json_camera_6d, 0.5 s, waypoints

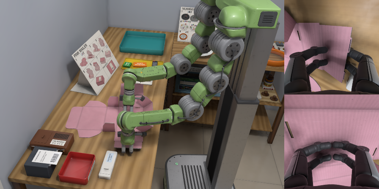R -83 128 1702, -6 90 44, 0 44 -90, 1, tips 18 -8 127, 18 9 129, -18 10 130, -18 -8 128. L -72 262 1491, -3 59 81, -3 81 -59, 18, tips 19 17 131, 18 -17 130, -18 -17 131, -18 17 131. Base. Camera 1070, 3 -82 -57
{"right": {"position": [-0.083, 0.128, 1.702], "rotation": [0.998, 0.056, 0.025, -0.002, 0.437, -0.899], "gripper": 0.001, "thumb": [0.018, -0.008, 0.127], "index": [0.018, 0.009, 0.129], "middle": [-0.018, 0.010, 0.130], "ring": [-0.018, -0.008, 0.128]}, "left": {"position": [-0.072, 0.262, 1.491], "rotation": [0.999, 0.037, 0.006, -0.027, 0.808, -0.589], "gripper": 0.018, "thumb": [0.019, 0.017, 0.131], "index": [0.018, -0.017, 0.130], "middle": [-0.018, -0.017, 0.131], "ring": [-0.018, 0.017, 0.131]}, "base": [0.000, 0.000, 0.000]}

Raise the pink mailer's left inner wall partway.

{"right": {"position": [-0.076, 0.143, 1.712], "rotation": [0.999, 0.039, 0.018, 0.000, 0.416, -0.910], "gripper": 0.005, "thumb": [0.019, -0.010, 0.131], "index": [0.018, 0.010, 0.130], "middle": [-0.018, 0.010, 0.130], "ring": [-0.018, -0.010, 0.130]}, "left": {"position": [-0.071, 0.206, 1.486], "rotation": [0.999, 0.034, 0.005, -0.023, 0.772, -0.635], "gripper": 0.018, "thumb": [0.019, 0.017, 0.131], "index": [0.018, -0.017, 0.131], "middle": [-0.018, -0.017, 0.131], "ring": [-0.018, 0.017, 0.131]}, "base": [0.000, 0.000, -0.001]}
